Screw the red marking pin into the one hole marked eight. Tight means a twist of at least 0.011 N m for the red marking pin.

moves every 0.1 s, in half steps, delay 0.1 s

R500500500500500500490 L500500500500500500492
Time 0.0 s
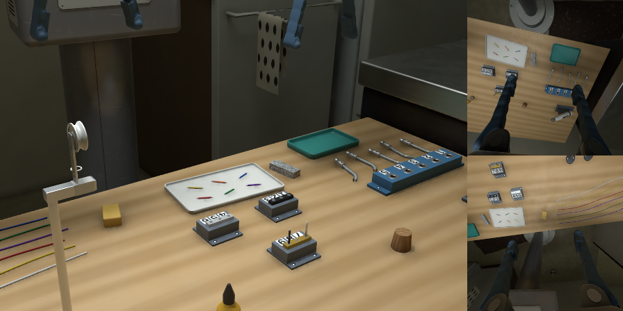C525 R449548448500600500420500440124e372500422 L538562498500600500580500560124e570491575

R501508502500518500500 L496506495502492499500
R500522504500548500480 L490514489504480498483
R501534506500574500500 L485522483505466497500
R502540508500590500470 L481528480505458497492
R502542508500596500500 L479530479505454497500
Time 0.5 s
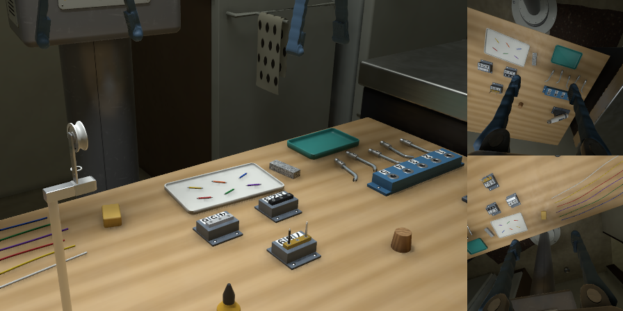C525 R449552449500600500404500471094e373505421 L536565495501600503569497572099e570490569

R503544510500600500490e511556490 L476532478507452497491
R503546510500602500500e512562492 L475534476507450497500
R503548510500606500490e512564492 L474536475507446497492
R503548510500608500500e511564495 L473538473506444495500
R503550510500610500490e512566497 L471538472508442494491
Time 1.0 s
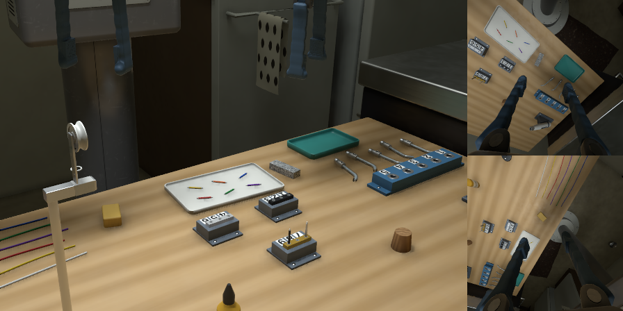C525 R450561450500600500408500538074e375514420 L531571491502600508541492591082e569490559

R503550510500612500500 L470540470509440496500
R505552511500616500490 L470540470508438498492
R506552513500618500500 L468542471509436500500
R508552512500618500489e512558503 L467542469509436500491
R510552511500620500500e511544504 L465544470510434502500
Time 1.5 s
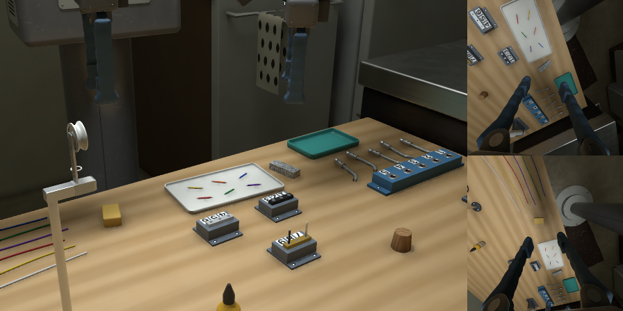C525 R451573453500600500476500597044e378531419 L524581484498599517492483598056e567495542

R512552510500620500490e512540506 L465544468509434505492
R514552511500620500500e513536505 L463544469509432505500
R519550511498620501490e516536506 L463544469509432505492
R523548511498622501500e521528506 L461544470509432505500
R528546511499622498490e523528507 L461542470507434505491
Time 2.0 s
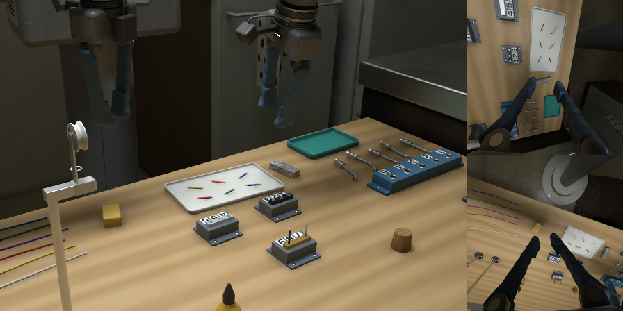C525 R454584455499600500560500580024e381539421 L516590477486597520447475581040e566504533

R529544510499620498500e523526507 L460542473508434507500
R531542509499618498496e528526507 L457538472506436508496
R536540509500616500500e529516506 L456538474504436509500
R536538509500616500500e532518507 L455534475503438510500
R536534509500614500500e532516507 L455532480501440511500
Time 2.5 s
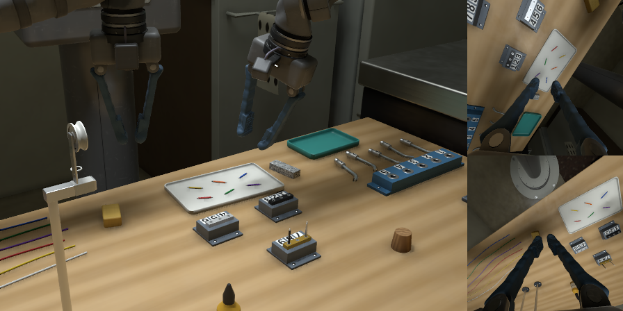C525 R461592457500600500599500513010e386543422 L508598472474595516419469550027e566512530

R537532507500612500500e532514507 L454530482501442511500
R537532507499608498500e533516508 L455528484500444509500
R537530507499606498500e531514509 L455524486502446508500
R535530508499604498500e531512509 L457522490502448508500
R535528508500600500500e530520512 L459520489502450508500
